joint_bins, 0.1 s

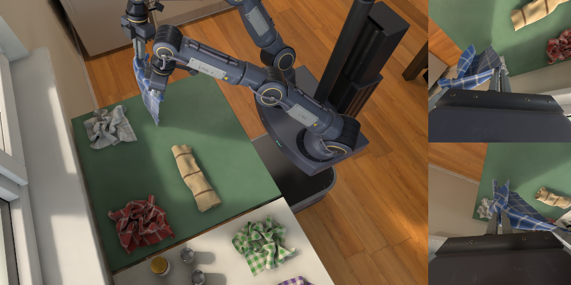R joints 0 27 -3 48 -11 91 -32, 565 -324 1097, 23 11 -97, -42 91 0, 8. L joints -45 65 -36 10 16 100 -1, 571 -141 1097, 26 -17 -95, 55 83 0, 3. Torso joints 405. Base. Camera 651 490 1867, -19 -44 -88, -90 44 -3

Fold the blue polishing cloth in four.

127 128 126 129 127 127 136 12 124 123 131 139 123 119 127 11 127 128 128 128
